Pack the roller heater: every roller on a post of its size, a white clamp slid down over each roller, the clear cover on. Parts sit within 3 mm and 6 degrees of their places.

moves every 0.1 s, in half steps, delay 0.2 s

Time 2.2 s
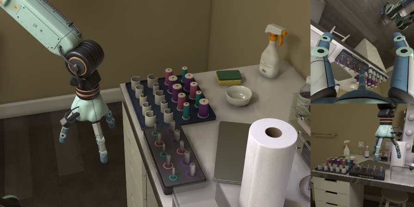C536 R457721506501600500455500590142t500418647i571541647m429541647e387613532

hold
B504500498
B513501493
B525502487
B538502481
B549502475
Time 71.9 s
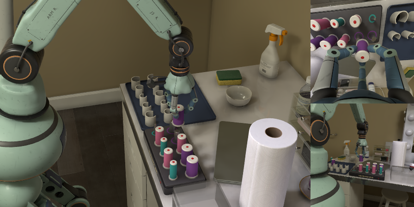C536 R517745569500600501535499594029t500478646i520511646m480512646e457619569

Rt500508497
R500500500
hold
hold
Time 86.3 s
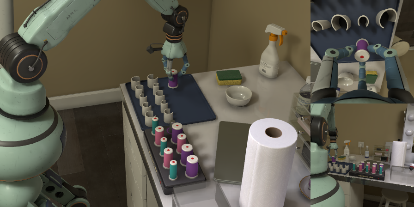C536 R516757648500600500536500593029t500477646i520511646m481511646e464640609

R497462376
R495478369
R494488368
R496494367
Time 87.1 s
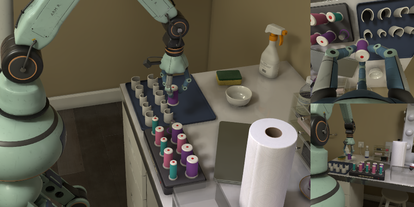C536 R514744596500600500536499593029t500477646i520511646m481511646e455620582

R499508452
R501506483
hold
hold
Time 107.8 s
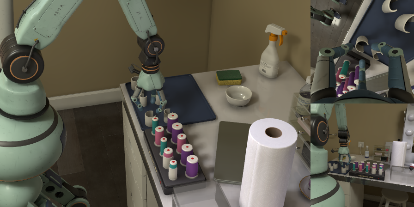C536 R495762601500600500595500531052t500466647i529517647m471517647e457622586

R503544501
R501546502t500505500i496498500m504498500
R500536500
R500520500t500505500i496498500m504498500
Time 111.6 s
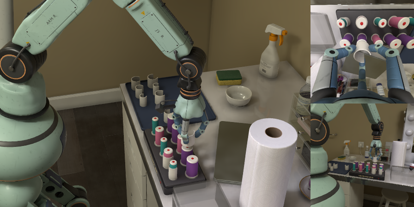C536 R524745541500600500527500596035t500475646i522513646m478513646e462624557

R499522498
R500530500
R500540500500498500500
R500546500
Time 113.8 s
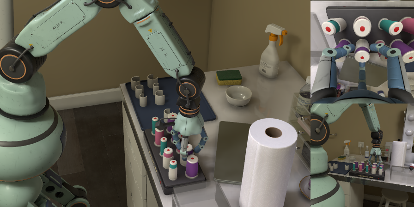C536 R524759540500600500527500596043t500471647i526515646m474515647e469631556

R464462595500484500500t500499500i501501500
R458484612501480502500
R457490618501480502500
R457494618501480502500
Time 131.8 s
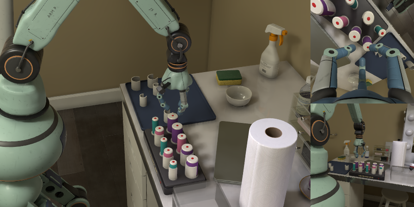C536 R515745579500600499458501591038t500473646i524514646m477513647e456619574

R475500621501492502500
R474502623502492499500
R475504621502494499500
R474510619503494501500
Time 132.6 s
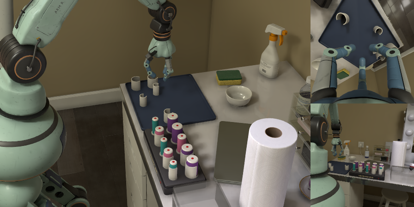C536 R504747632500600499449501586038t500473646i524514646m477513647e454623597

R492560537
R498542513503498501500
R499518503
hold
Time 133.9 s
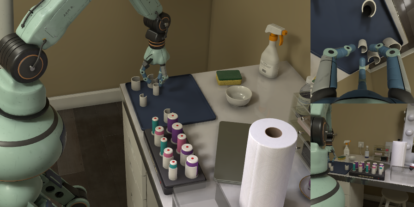C536 R500766648500600500445500583038t500473646i524514646m477513647e460635610

R500522500t500504500i496498500m505497500
Rt500504500i496498500m505497500
Rt500504500i496498500m505498500
Rt500504500i496498500m505497500
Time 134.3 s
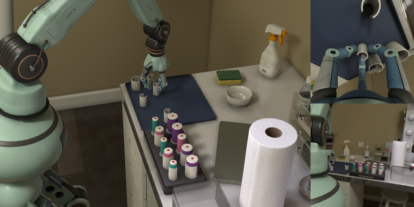C536 R500773648500600500445500583029t500477646i520512646m481511647e462640612

Rt500502500i501500500m501500499
Rt500503499i495497498m506497497
Rt500507497i490494495m511494494
Rt500510495i485492493m514491493
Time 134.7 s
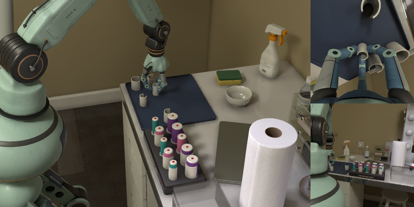C536 R500773648500600500445500583025t500480647i519511647m484510647e462640612

Rt500510495i486492493m513492493
R500498500
R500482500
R500462496
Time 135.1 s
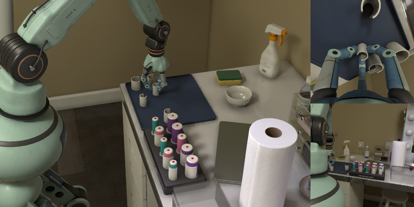C536 R500773648500600500445500583021t500481646i517510646m485508646e462640612

R501432478500498500500
R503410456500496500500
R504412425500494500500
R507428400498494501500
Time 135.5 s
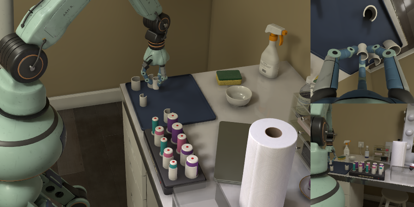C536 R500762645500600500444500583021t500481646i517510646m485508646e459634609

R507452385498494501500
R507466376498492501500
R508476371500492500500
R507484369500494500500
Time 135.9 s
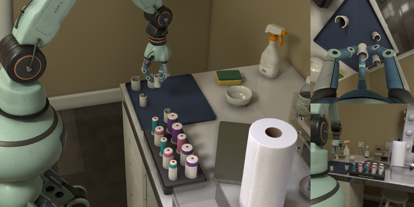C536 R501748623500600501440500580021t500481646i517510646m485508646e453621594

R508492371498494501500
R510496370498494501500
R510500370497494499500
R509500368497492499500
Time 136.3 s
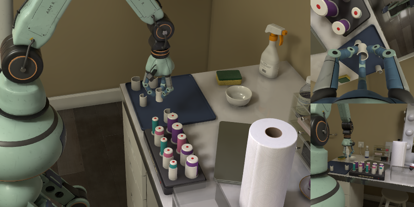C536 R503745594500600501436499577021t500481646i517510646m485508646e450615581

R507502369498492501500
R507502374498494501500
R507502393497496499500
R507500416497496499500
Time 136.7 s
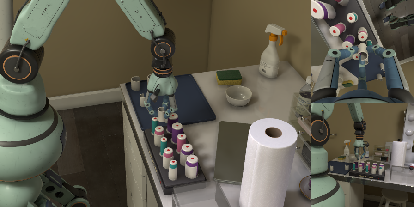C536 R505745566500600501432499573021t500481646i517510646m485508646e450614570

R505500450
R502502480
hold
R500500500
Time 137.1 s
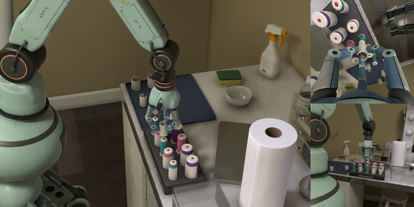C536 R506745550500600500430500572021t500481646i517510646m485508646e451615562

hold
hold
hold
R500508500
R502516499
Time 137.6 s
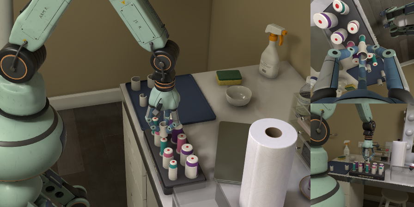C536 R506745550500600500430500572021t500481646i517510646m485508646e452615562

R502524499
R500530500
R500538500
R500546500
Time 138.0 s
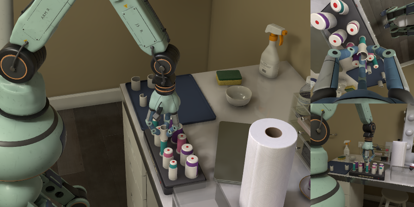C536 R506749550500600500430500572021t500481646i517510646m485508646e454617562

R500546500
R500542500
R500534500
R500528500
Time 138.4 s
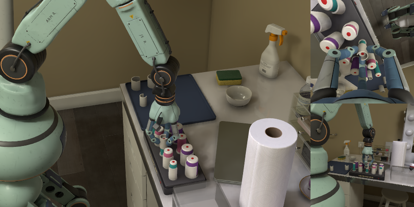C536 R506759550500600500430500572021t500481646i517510646m485508646e460622561

R500520500
R500512500
hold
hold
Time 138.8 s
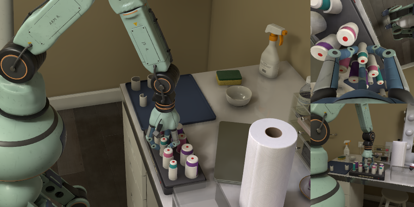C536 R506764550500600500430500572021t500481646i517510646m485508646e464626560

hold
Rt500505498i493496497m506496497
R499498498t500501500i499500500m501500500
R499494498t500498500i502501500m498501500
R499490498t500496500i504502500m497502500
R499480498t500494500i505503500m493504500
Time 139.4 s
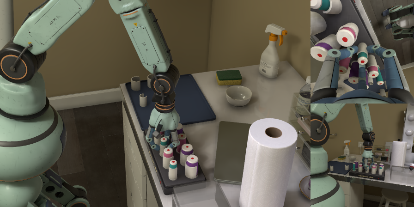C536 R506764550500600500430500572024t500480646i518511647m484509647e464626560

R500464500t500498500i502501500m497502500
R498436508t500490500i509505500m489506500
R496418524
R486436562500502500500
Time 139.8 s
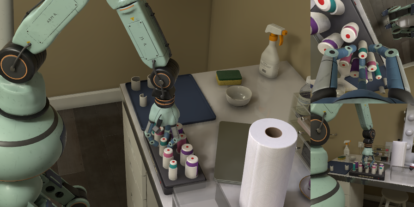C536 R506758550500600500430500572034t500475646i522513647m479512647e461623561

R476464599501504502500
R473484617501504502500
R473494622500506500500
R472498623500506500500
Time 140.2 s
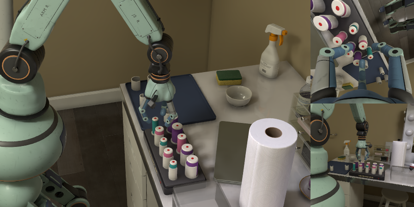C536 R502746566500600500432500573051t500467646i529517646m471517647e450614567

R471498621503506501500
R472500623503506501500
R473502622501506502500
R472502623501506502500
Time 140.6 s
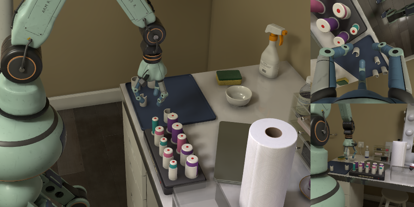C536 R496745592500600500435501576052t500466646i529517646m471517647e446612577

R472502623503506501500
R473502624502506499500
R472504623502506499500
R472510623503506501500
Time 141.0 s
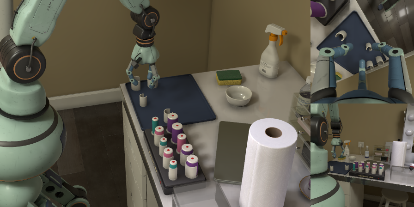C536 R490745619500600499438501579052t500466646i529517646m471517647e445614588

R473518622503508501500
R475536616
R478554602503506501500
R485564572503506501500
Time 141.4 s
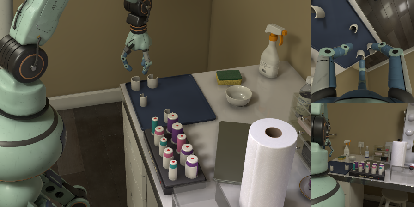C536 R483748645500600499443501582052t500466646i529517646m471517647e445618600

R492564540
R496544516500502500500
R499520503
hold
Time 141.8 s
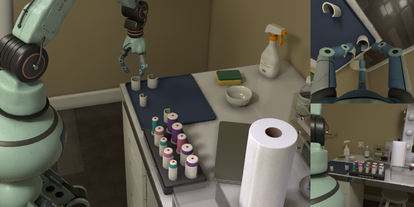C536 R480760658500600500445500584052t500466646i529517646m471517647e449629614

hold
R500500500
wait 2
R500516500
R500532500502498499500
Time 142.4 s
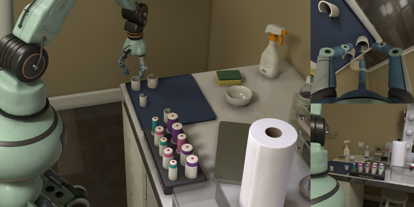C536 R480762658500600500445500584052t500466646i529517646m471517647e449630615

R500544500
R499548498t500504500i496498500m505498500
R500538500
R498520501t500504500i496498500m504498500
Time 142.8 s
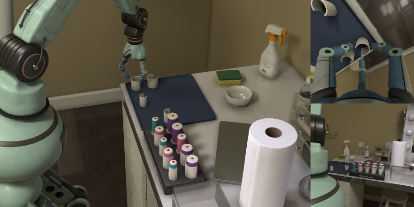C536 R480768658500600500445500583052t500466646i529517646m471517647e451634617

R498508501t500504500i496498500m504497500
Rt500504500i496498500m504497500
Rt500504500i496497500m504497500
Rt500499500i496497500m501500500
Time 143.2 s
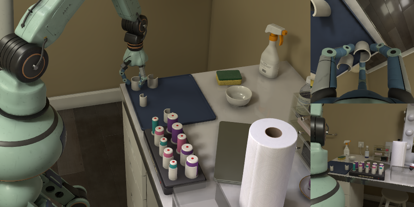C536 R480773658500600500445500583042t500471646i525515646m475514647e453637619

Rt500502499i497498498m504498498
Rt500507498i492495497m509495496
R502496499t500509497i491495496m511494495
R502482499m509494496
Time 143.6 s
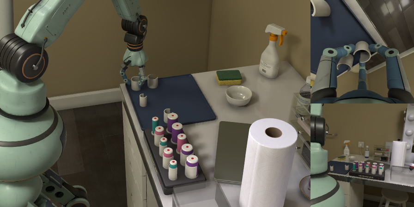C536 R480773658501600500445500583037t500473646i523513646m477513647e453637619

R501462495
R506430480501506502500t500507498
R516410460501516502500
R527414429498524501500
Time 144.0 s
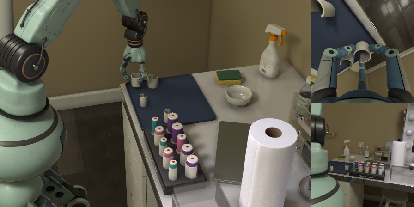C536 R480767657500600500445500584036t500474646i523513646m478513646e452634617

R539432406498528501500t500509497i489494496m511493496
R546450390498530501500t500510496i488493495m512492495
R547466385498532501500i487493494m513492494
R548478382498532501500
